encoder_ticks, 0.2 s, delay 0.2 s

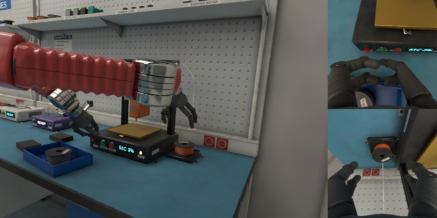R joints 75 72 -67 83 -110 69 119, 605 -581 1036, 48 -15 -87, 30 95 0, 111, tips 18 -64 147, 18 64 147, -18 64 147, -18 -64 146. L joints 96 -14 -113 81 -126 64 6, 527 -220 946, 62 -18 -77, -28 -96 1, 0, tips 1 0 147, 18 -11 108, -18 -11 108, -18 11 108. Torso joints 472. Camera -307 -698 1226, 97 20 -15, 21 -98 6
2900,2864,1289,2989,794,2835,3399,111,18,-64,147,18,64,147,-18,64,147,-18,-64,146,3143,1884,762,2970,613,2777,2117,0,1,0,147,18,-11,108,-18,-11,108,-18,11,108,472

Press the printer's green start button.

2900,2865,1289,2990,793,2835,3399,112,18,-64,147,18,64,147,-18,64,147,-18,-64,146,3193,1906,801,3046,645,2823,2130,0,1,0,147,18,-11,109,-18,-11,108,-18,11,108,473
